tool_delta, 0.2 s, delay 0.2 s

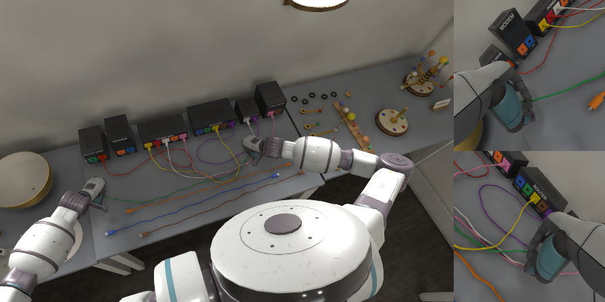R 202 1224 635, 11 99 1, -58 5 81, 0, tips 24 49 133, 27 69 136, 9 54 84. L -471 1223 400, -9 100 -4, 1 -4 -100, 0, tips 24 -48 133, 28 -68 136, 9 -54 86. Base. Camera 1269, 6 88 47, 100 -7 0

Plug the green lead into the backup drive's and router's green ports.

R530549491495500467501t500503499i500497498m500500503 L488465497505500535500t501497499i501504498m500500501 B500500500
